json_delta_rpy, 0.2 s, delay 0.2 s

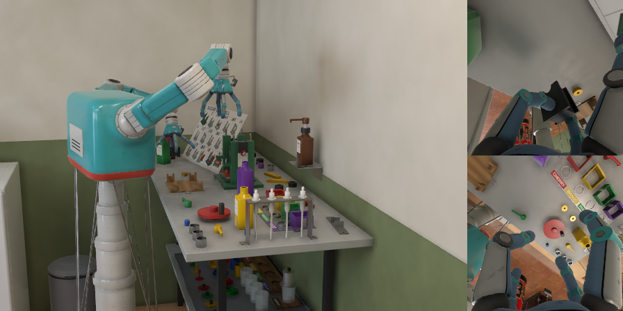R 311 -350 347, -1 -1 -100, -27 -96 1, 46, tips 0 -28 123, 66 0 123, 0 31 124, -66 0 123. L 407 327 80, -7 -32 -94, 99 -16 -2, 126, tips 0 98 106, -9 0 108, 0 -96 108, -46 0 126. Base. Camera -661 -2252 646, 46 86 -21, 88 -47 0

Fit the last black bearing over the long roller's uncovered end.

{"left": {"position": {"x": -0.1, "y": -2.2, "z": -16.2}, "rotation": {"roll": -0.4, "pitch": 0.1, "yaw": -0.7}}}
